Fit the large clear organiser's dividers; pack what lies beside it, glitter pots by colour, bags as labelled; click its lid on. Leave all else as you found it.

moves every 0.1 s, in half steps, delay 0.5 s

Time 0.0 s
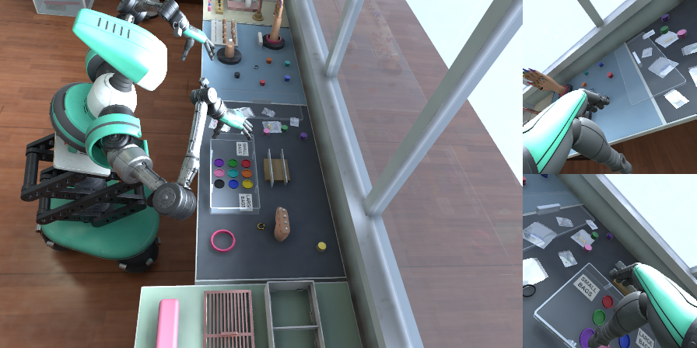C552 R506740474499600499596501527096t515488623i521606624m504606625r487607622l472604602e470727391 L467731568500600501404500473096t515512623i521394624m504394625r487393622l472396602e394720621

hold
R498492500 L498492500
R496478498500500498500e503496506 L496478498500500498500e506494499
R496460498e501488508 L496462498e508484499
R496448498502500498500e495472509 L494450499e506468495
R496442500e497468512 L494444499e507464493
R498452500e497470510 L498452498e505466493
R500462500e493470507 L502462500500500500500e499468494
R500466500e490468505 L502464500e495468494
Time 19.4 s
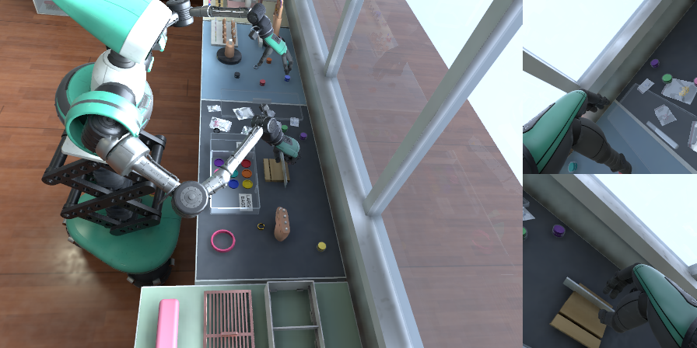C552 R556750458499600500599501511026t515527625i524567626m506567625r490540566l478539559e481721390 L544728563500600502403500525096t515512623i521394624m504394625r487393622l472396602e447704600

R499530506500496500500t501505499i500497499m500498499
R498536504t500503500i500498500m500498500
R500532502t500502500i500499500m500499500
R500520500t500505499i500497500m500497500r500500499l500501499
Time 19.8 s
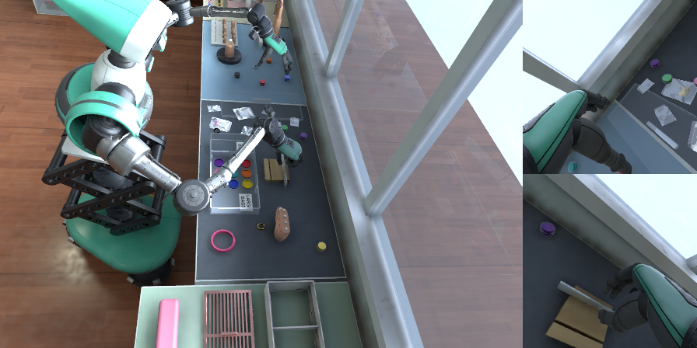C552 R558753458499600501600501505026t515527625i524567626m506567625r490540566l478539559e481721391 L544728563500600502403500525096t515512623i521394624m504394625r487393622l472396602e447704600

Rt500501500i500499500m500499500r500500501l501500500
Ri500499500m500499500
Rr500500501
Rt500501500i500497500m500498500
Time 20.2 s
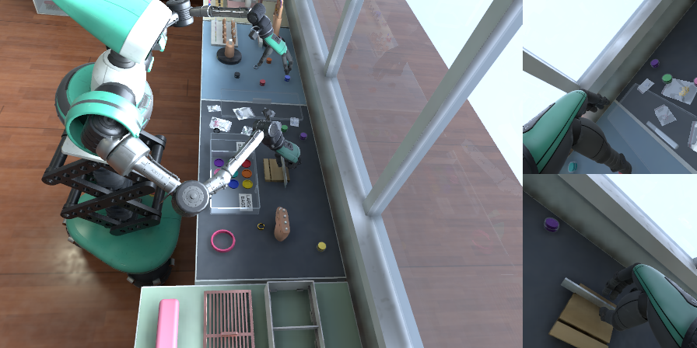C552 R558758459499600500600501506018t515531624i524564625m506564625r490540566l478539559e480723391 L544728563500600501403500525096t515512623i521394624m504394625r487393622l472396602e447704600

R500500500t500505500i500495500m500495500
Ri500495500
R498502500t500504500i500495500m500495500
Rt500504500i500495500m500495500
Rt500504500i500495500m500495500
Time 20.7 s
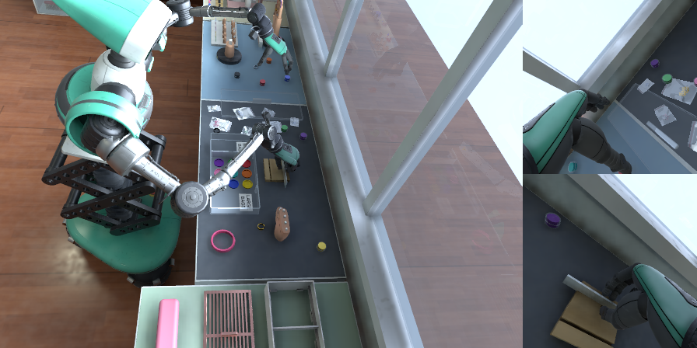C552 R558760459499600500600501506015t515532624i524563625m506562625r490540566l479539560e480725391 L544728563500600501403500525096t515512623i521394624m504394625r487393622l472396602e447704600

R500498500t500504500i500494500m500495500
Rt500502499i500499499m500499499
Rt501506497i499497498m500498498r500500499l500500499
Rt501511496i498496498m500497498r500500497l500500497
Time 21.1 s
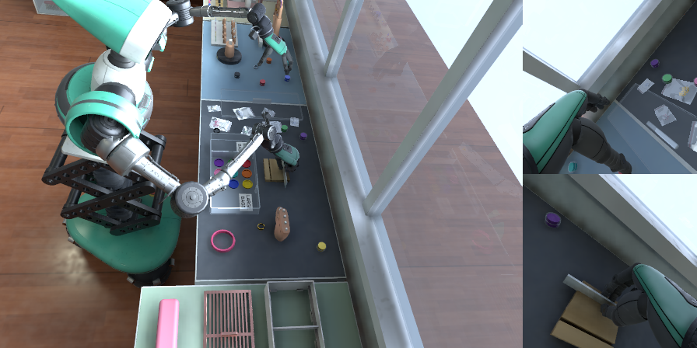C552 R558761459499600500600501506005t515537624i524557626m506557625r490540566l479539560e480725391 L544728563500600501403500525096t515512623i521394624m504394625r487393622l472396602e447704600

Rt501512496i498495498m500496498
R500496500t501510497m500495498r500500497
R500486500i499494498r500500497l501501497
R500476500500498498500
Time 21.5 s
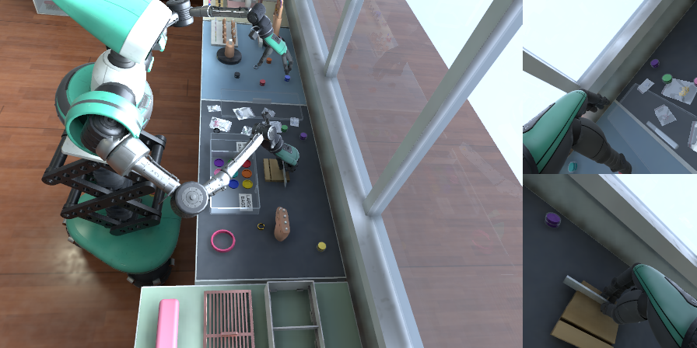C552 R558761459499600500600501506001t515538625i524553626m506554626r490540566l479539560e480725391 L544728563500600501403500525096t515512623i521394624m504394625r487393622l472396602e447704600

R496472498500492498500r500500497
R489472493498484500500r500500497l500500498
R481474488498474500500e489484467
R472474481500466498500r500501497l500500498
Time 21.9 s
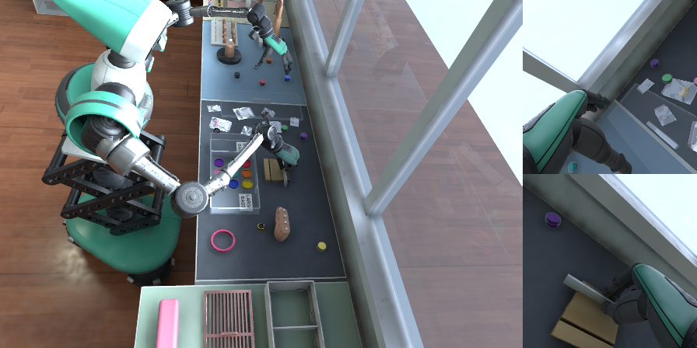C552 R558760459499600500600501506000t515540624i523554625m507554625r490540563l479539557e480725391 L544728563500600501403500525096t515512623i521394624m504394625r487393622l472396602e447704600

R466476477500462498500
R464480475500462498500
R464482475500462500500r500501499l500501499
R464486475500462500500
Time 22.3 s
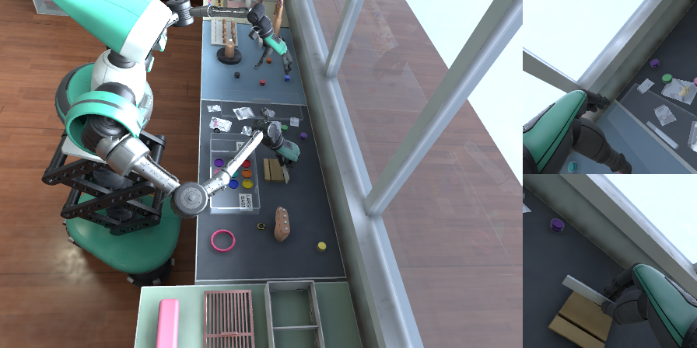C552 R556755458499600500599501515000t515540624i524553626m507554625r490540560l479540554e480723390 L544728563500600501403500525096t515512623i521394624m504394625r487393622l472396602e447704600

R464488475500462498500
R461488474500464498500r499501499l500501499
R461488474500464500500
R462490476498462500500
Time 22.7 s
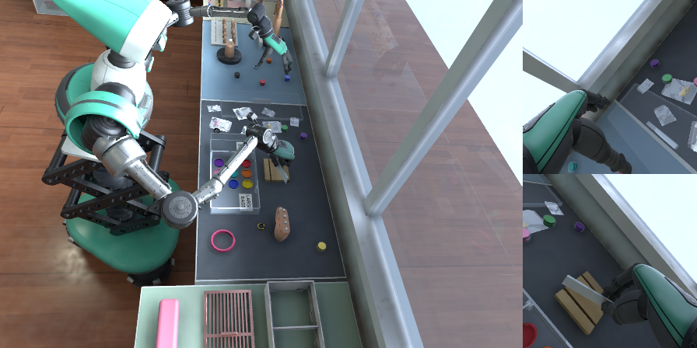C552 R549750453502600499591499541000t515540624i524553626m507554625r490541557l479540552e475720380 L544728563500600501403500525096t515512623i521394624m504394625r487393622l472396602e447704600

R463492473498462500500
R461494474500462500500
R461494474500462500500
R461494474500462498500
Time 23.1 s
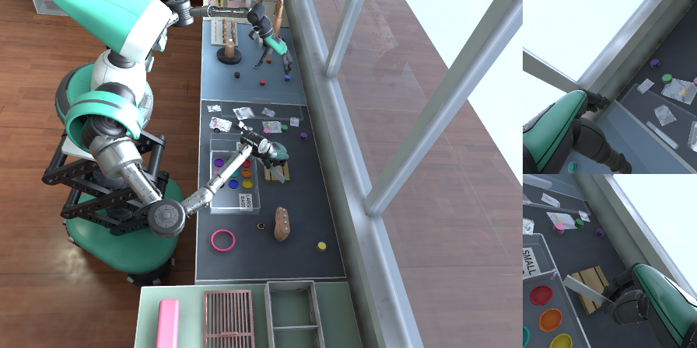C552 R541747448504600500576497565000t515540624i524553626m507554625r490542556l478541551e468718371 L544728563500600501403500525096t515512623i521394624m504394625r487393622l472396602e447704600

R461496474500464498500
R461498474498464500500
R461500474498462500500
R461504474498462500500
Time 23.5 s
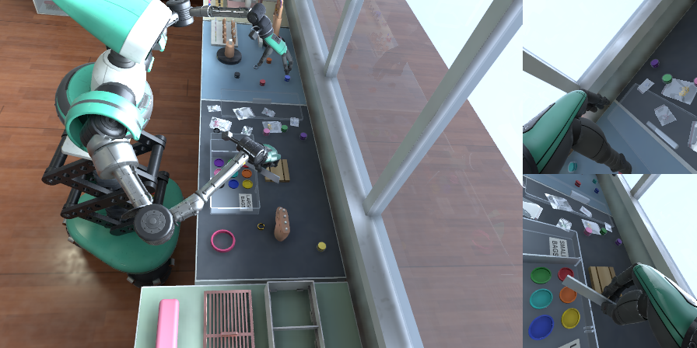C552 R533745442504600501555497584000t515540624i524553626m507554625r490542556l478542551e461716365 L544728563500600501403500525096t515512623i521394624m504394625r487393622l472396602e447704600

R464508475498462500500
R468512477500466498500
R476518484500474500500
R487518491500482500500
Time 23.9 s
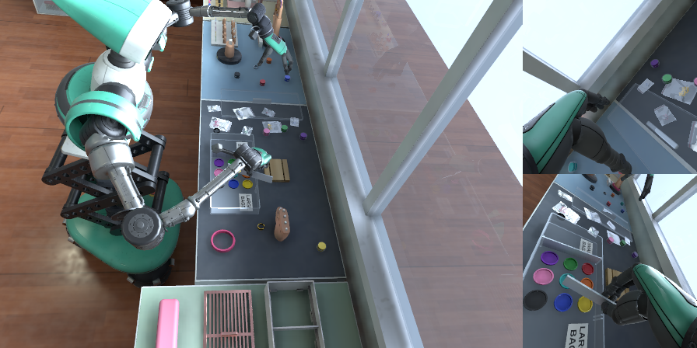C552 R524745436506600502526497596000t515540624i524553626m507554625r490542556l478542551e454714360 L544728563500600501403500525096t515512623i521394624m504394625r487393622l472396602e447704600

R496512498500490500500
hold
hold
hold
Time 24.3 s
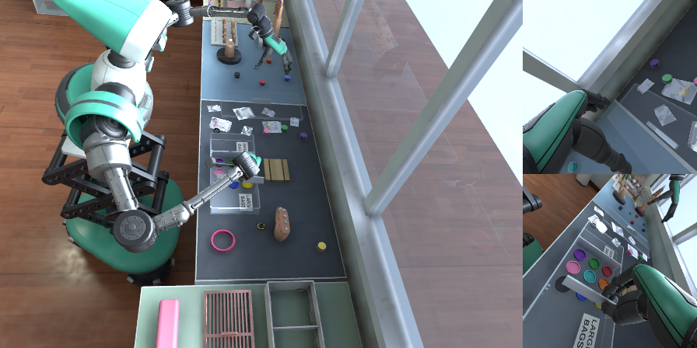C552 R517747432507600503504497600000t515540624i524553626m507554625r490542556l478542551e451714358 L544728563500600501403500525096t515512623i521394624m504394625r487393622l472396602e447704600

R494502499
R488504499502498500500
R488506501
R494506503
R496508504
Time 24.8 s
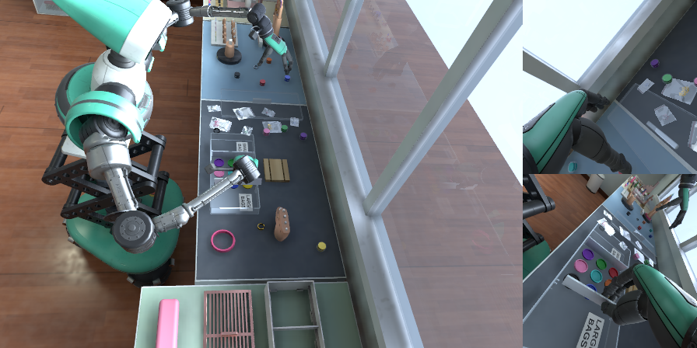C552 R516749432507600503498497600000t515540624i524553626m507554625r490542556l478542551e451715358 L544728563500600501403500525096t515512623i521394624m504394625r487393622l472396602e447704600

R496508504
R496508504
R498508502e498494496
hold
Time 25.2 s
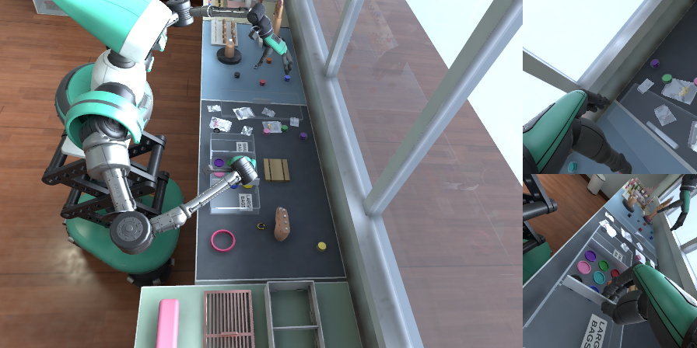C552 R515750432507600504497496600000t515540624i524553626m507554625r490542556l478542551e449715357 L544728563500600501403500525096t515512623i521394624m504394625r487393622l472396602e447704600

R500500500t502510497i499495498m499494497r500501500
hold
hold
R498500500
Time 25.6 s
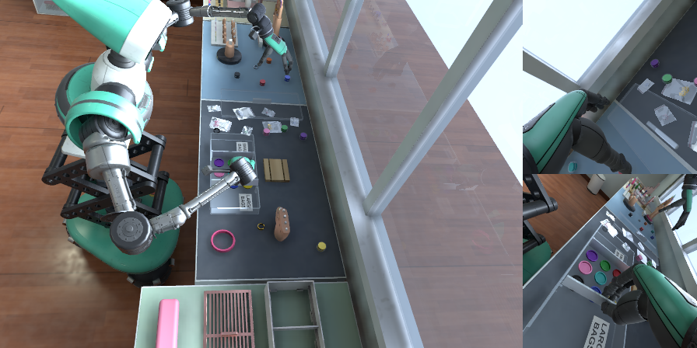C552 R514752433507600504497496600000t515540624i524553626m507554625r490542556l478542551e449715357 L544728563500600501403500525096t515512623i521394624m504394625r487393622l472396602e447704600

R498500498502500502500
R500502500503500506500
R502504502501498508500
R502506502499496508500
R502506502499498508500
R502508502
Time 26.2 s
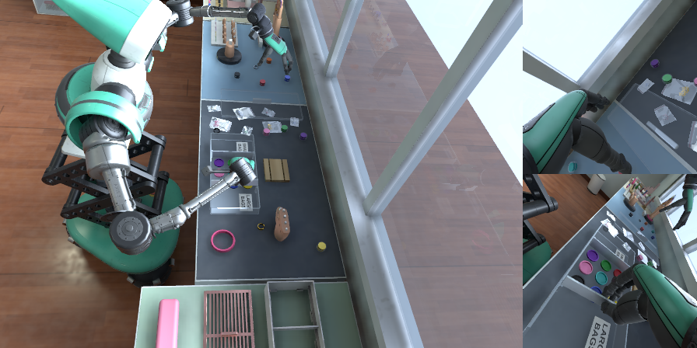C552 R514752433506600504497496600000t515540624i524553625m506554625r490543556l478542551e449714357 L544728563500600501403500525096t515512623i521394624m504394625r487393622l472396602e447704600

R502514500500500504500
R500522500
R500528500
R500526500
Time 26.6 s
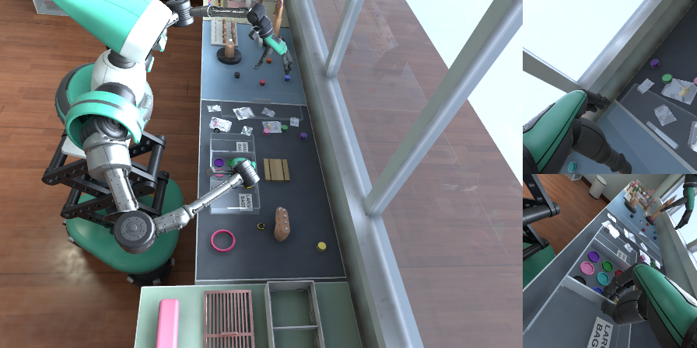C552 R514753433501600505495495600000t515540624i524553625m506554625r490543556l478542551e451715358 L544728563500600502403500525096t515512623i521394624m504394625r487393622l472396602e447704600

R498520500
R500510500
hold
R500500500
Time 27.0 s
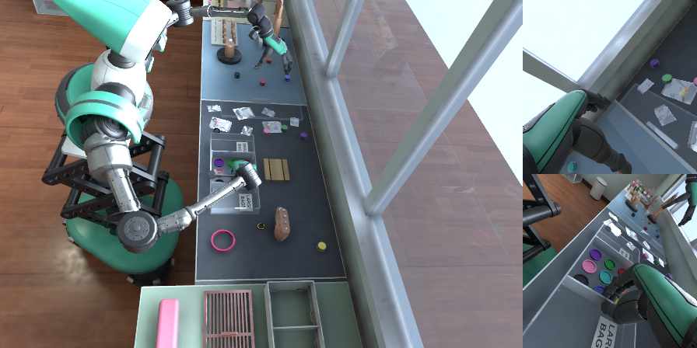C552 R514757433498600505496495600000t515540624i524553625m506554625r490543556l478542551e452717359 L544728563500600502403500525096t515512623i521394624m504394625r487393622l472396602e447704600

hold
hold
hold
hold
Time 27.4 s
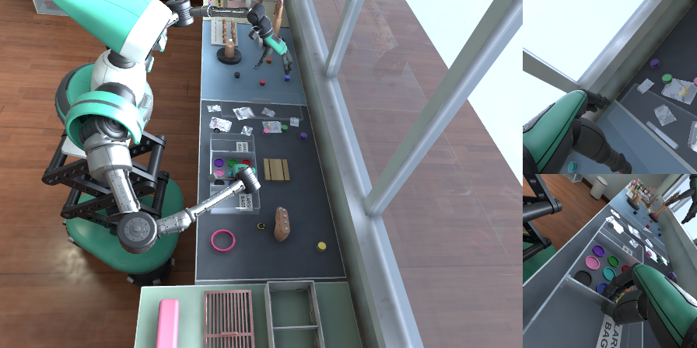C552 R514761433498600505496495600000t515540624i524553625m506554625r490543556l478542551e451718359 L544728563500600502403500525096t515512623i521394624m504394625r487393622l472396602e447704600

hold
R500502500
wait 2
R500500500t502508497i499497498m499496498
Rt501503499i500499499m500499499
Rt500499500i500501500m500501500
Rt500498500i500501500
Rt500498500i500502500m500502500
Rt500498500i500502500m500503500
R500498500t500495500i500506500m500506500r500499501l500499501
Rt500493500i500508500m500507500r500498504
Rr500499503l500499504
Rr500499507l501499503
R498488500l501499506
R498470500
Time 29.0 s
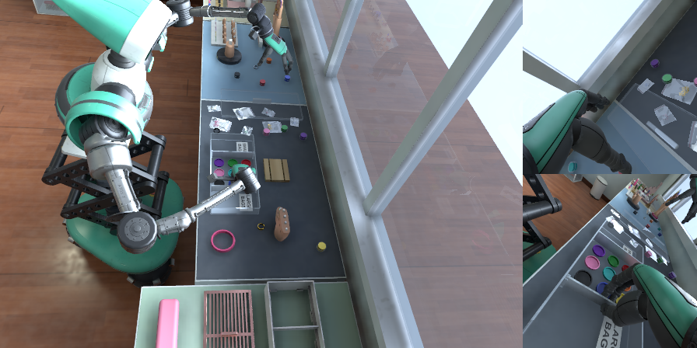C552 R515761433498600505496495600004t515537624i524555625m506556625r490543556l478542551e452718360 L544728563500600501403500525096t515512623i521394624m504394625r487393622l472396602e447704600

R500456500r500500502l500500503
R500452500r500500502l500500502
R500464500
R500484500
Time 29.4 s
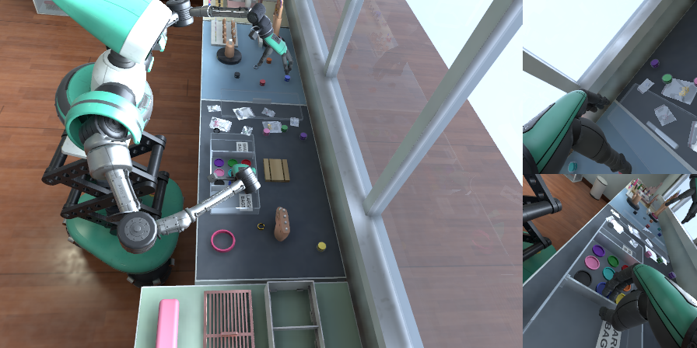C552 R515761433498600505496495600017t515531624i524563625m506563625r490541560l478540554e452718360 L544728563500600501403500525096t515512623i521394624m504394625r487393622l472396602e447704600

R500496500
hold
hold
Rt500499501i500502501
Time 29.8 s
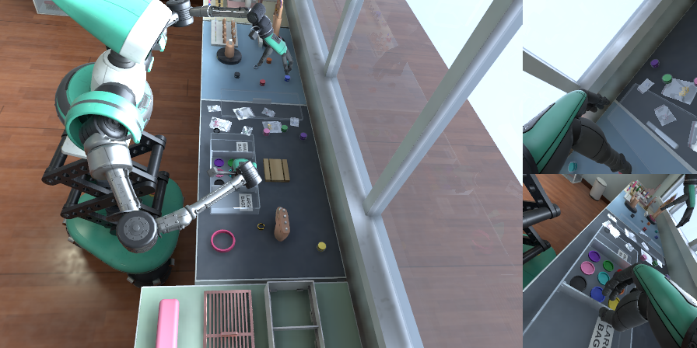C552 R514753433499600505496495600018t515530624i524563625m506563625r490541565l478540558e452716359 L544728563500600501403500525096t515512623i521394624m504394625r487393622l472396602e447704600

Rt500490502i499512503m499494496
Rt500475502i497526502m499482477
Rt500464499i494535499m499482462
Rt500467497i494530496m501489459
Ri494518496m501498473
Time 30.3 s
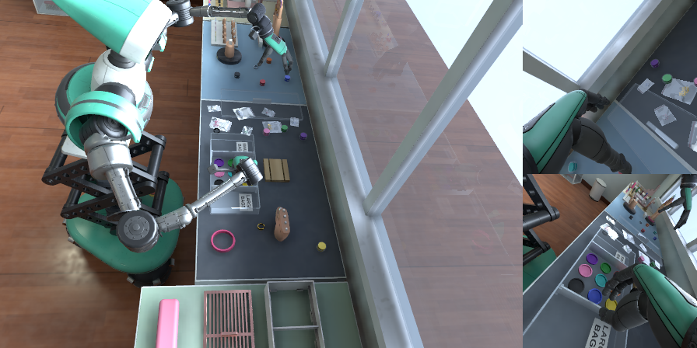C552 R514751433498600505496495600018t515530624i524563625m506563625r490541566l478539559e453716359 L544728563500600501403500525096t515512623i521394624m504394625r487393622l472396602e447704600

Rm501500487
Rt500497499m500499494
Rm500499497
R506494495500506500500t500509501i499494501
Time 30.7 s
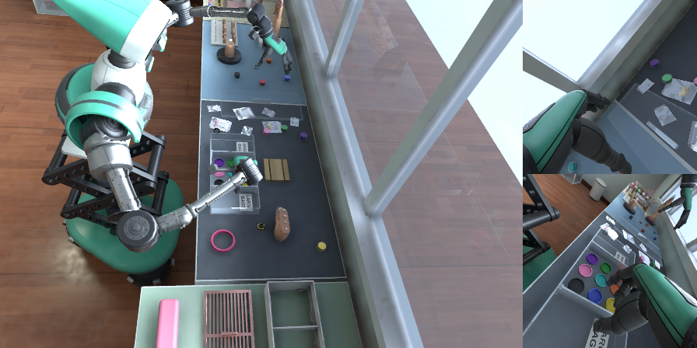C552 R514751433498600505496495600052t515502626i520594627m505544595r490541566l478539559e453716359 L544728563500600501403500525096t515512623i521394624m504394625r487393622l472396602e447704600

R519484486500512500500t500515501i499489501
R538474474500522500500t500515501i500489501
R555466463498532500500t500512500i500488500
R566464454498538500500t500512500i500487500
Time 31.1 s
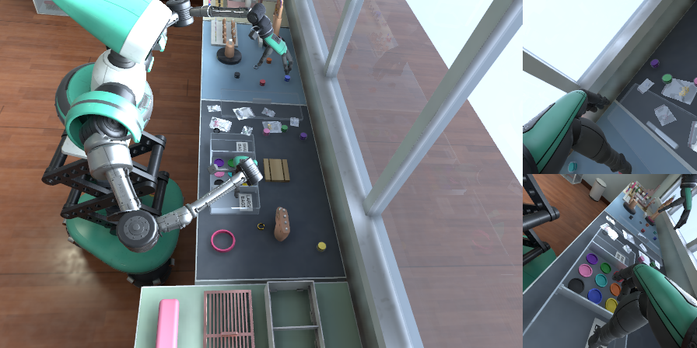C552 R514751433498600505496495600071t515488623i516605624m506544575r490541566l478539559e453716359 L544728563500600501403500525096t515512623i521394624m504394625r487393622l472396602e447704600

R570466451498538500500t500514500i500487500
R572470451498540500500t500511500i500487500e514484503
R574474449498540500500t500504500i500496500
R574478449498540500500t500498500i500499500
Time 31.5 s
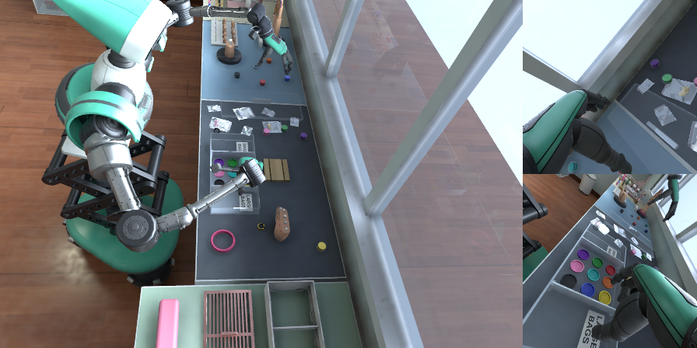C552 R520747429499600505508495600051t515503624i515594625m506543574r490541566l478539559e453715359 L544728563500600501403500525096t515512623i521394624m504394625r487393622l472396602e447704600

R574482449500540500500t500502500i500497500
R574486449498540498500t500501500
R576490449498538498500t501507499i501491499m500500498r500500498l501500499
R577494446498538498500t500500499i500500501m500501500r500499500l501500501
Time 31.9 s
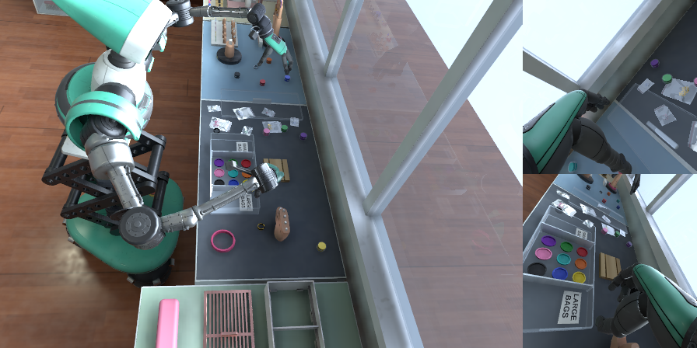C552 R535740418499600504536496593029t515517624i515578625m506543574r490541566l478539559e455712360 L544728563500600502403500525096t515512623i521394624m504394625r487393622l472396602e447704600

R577498446498540500500t500505500i500496500m500501500l501500500
R576504449498540500500t499499500i499503500m500500501r500500501l500500501
R576510449496540498500
R574518449496540498500t500498500e535486533
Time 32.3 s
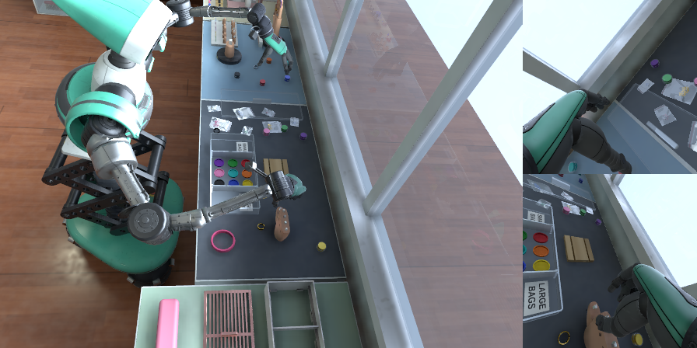C552 R551737407499600504562497579027t515517624i515575625m506543574r490541566l478539559e460711362 L544728563500600502403500525096t515512623i521394624m504394625r487393622l472396602e447704600

R572526451498540500500e538484539
R566540454498538498500
R555558463496538498500
R538562474496534498500
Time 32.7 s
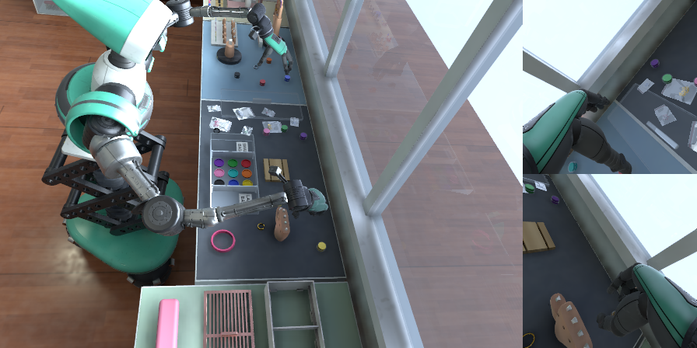C552 R567737396499600504582498558023t515520624i515573625m506544574r490540566l479539559e468709368 L544728563500600502403500525096t515512623i521394624m504394625r487393622l472396602e447704600

R519554488498524498500
R508538495498512498500
hold
R500504500
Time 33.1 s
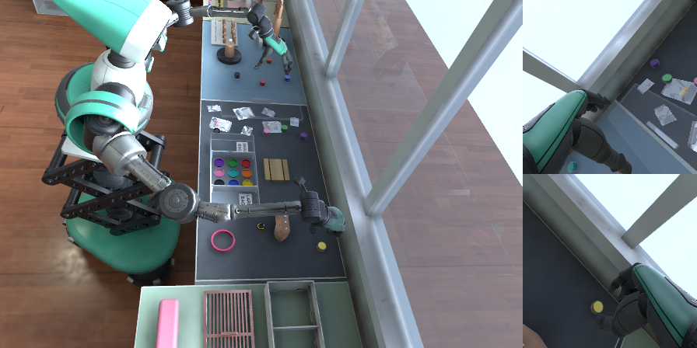C552 R582744385499600503595500532026t515519624i515575625m506544574r490540566l479539560e476707376 L544728563500600502403500525096t515512623i521394624m504394625r487393622l472396602e447704600

hold
R498500500
hold
hold
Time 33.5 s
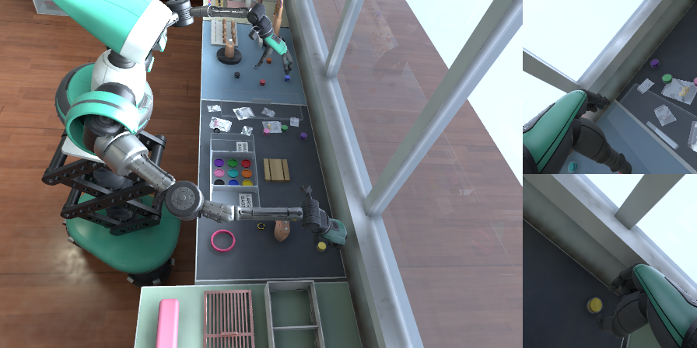C552 R586754383500600502599500517026t515519624i515575625m506544574r490540566l479539560e479709380 L544728563500600502403500525096t515512623i521394624m504394625r487393622l472396602e447704600

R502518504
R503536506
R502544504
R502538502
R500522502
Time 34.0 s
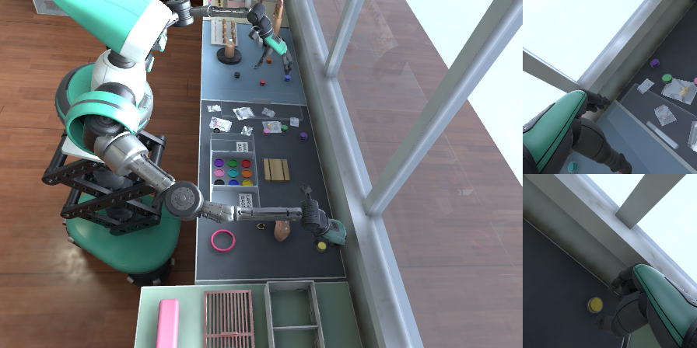C552 R586754383500600502599500517026t515519624i515575625m506544574r490540566l479539560e478710380 L544728563500600502403500525096t515512623i521394624m504394625r487393622l472396602e447704600

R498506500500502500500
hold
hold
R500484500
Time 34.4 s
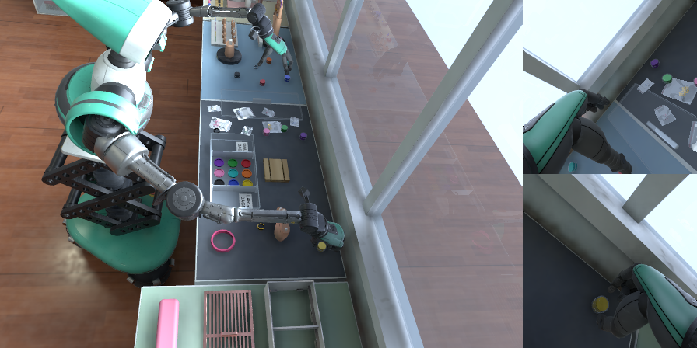C552 R586760383500600501599500517026t515519624i515575625m506544574r490540566l479539560e479712382 L544728563500600501403500525096t515512623i521394624m504394625r487393622l472396602e447704600

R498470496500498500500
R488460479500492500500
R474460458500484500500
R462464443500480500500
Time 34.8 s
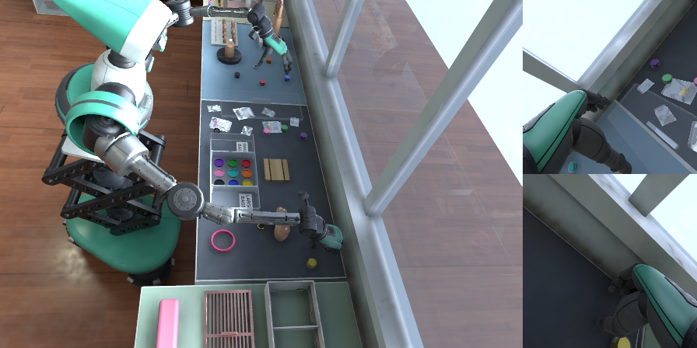C552 R586763383500600502599500516026t515519624i515575625m506544574r490540566l479539560e479713382 L544728563500600502403500525096t515512623i521394624m504394625r487393622l472396602e447704600

R460474437500480502500
R469492453500484502500
R481504474502490500500
R491508489
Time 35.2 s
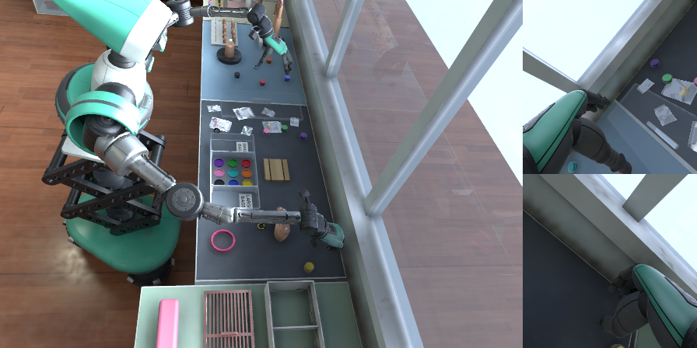C552 R584757381500600501598500520026t515519624i515575625m506544574r490540566l479539560e477711379 L544728563500600501403500525096t515512623i521394624m504394625r487393622l472396602e447704600

hold
hold
hold
R493496491
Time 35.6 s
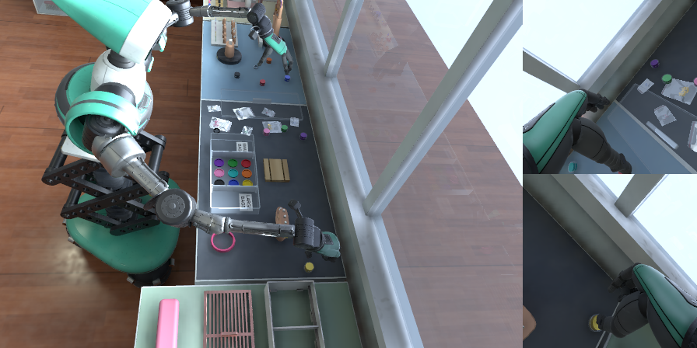C552 R578753370500600501595500532026t515519624i515575625m506543574r490540566l479539560e474710374 L544728563500600502403500525096t515512623i521394624m504394625r487393622l472396602e447704600

R486492481
R486498479
R491504485
R495504492
hold
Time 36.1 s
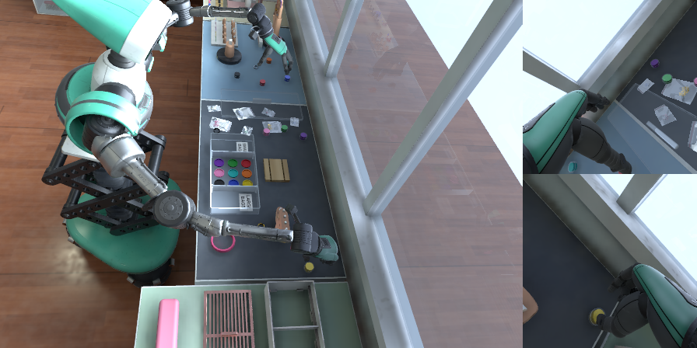C552 R577754369500600502594499534026t515519624i515575625m506544574r490540566l479539560e473710374 L544728563500600501403500525096t515512623i521394624m504394625r487393622l472396602e447704600

hold
hold
hold
R500518500
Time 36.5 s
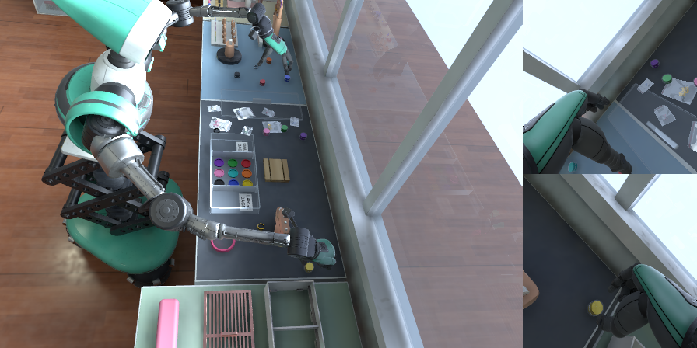C552 R574753365500600502594499534026t515519624i515575625m506544574r490540566l479539560e471711372 L544728563500600502403500525096t515512623i521394624m504394625r487393622l472396602e447704600

R500536502
R500544502
R500540500
R500522498
hold
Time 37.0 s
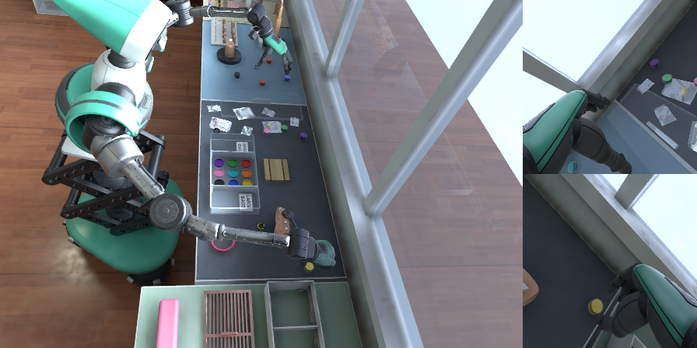C552 R574754365500600502594499534026t515519624i515575625m506543574r490540566l479539560e471711371 L544728563500600502403500525096t515512623i521394624m504394625r487393622l472396602e447704600

R500500500
hold
Rt500503500i500498500
Rt500505500i500496500
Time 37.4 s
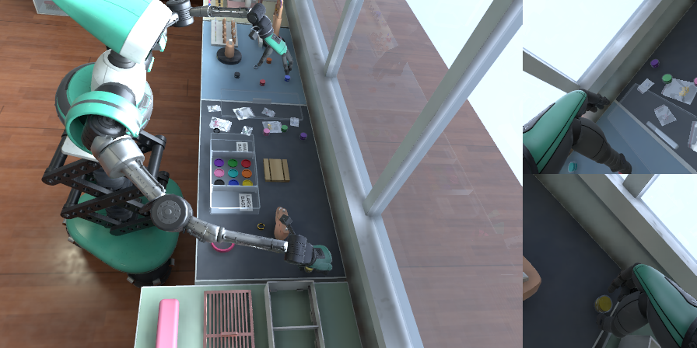C552 R574763365500600502594499534026t515519624i515575625m506544574r490540566l479539560e471714373 L544728563500600502403500525096t515512623i521394624m504394625r487393622l472396602e447704600

R498500500
Rt500504500i500496500
Rt500503500i500496500
Rt500503500i500496500
Rt500503500i500496500
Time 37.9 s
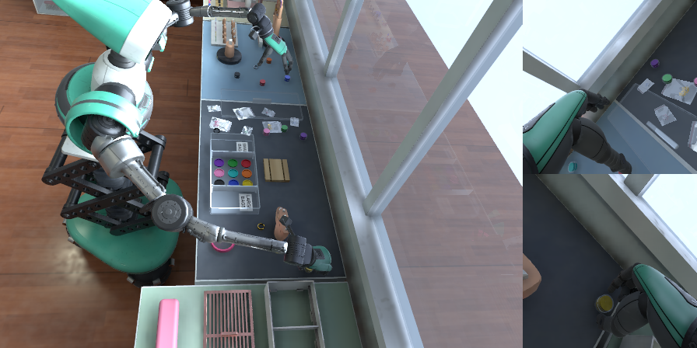C552 R574763365500600502594499534024t515520624i515574625m506543574r490540566l479539560e471714373 L544728563500600502403500525096t515512623i521394624m504394625r487393622l472396602e447704600

Rt500503500i500496500
Rt499500500i500498500
R500496500t500503499i500497499
R500482500498498500500t500507498i501493498m500500498r500500497l500500498e502486496
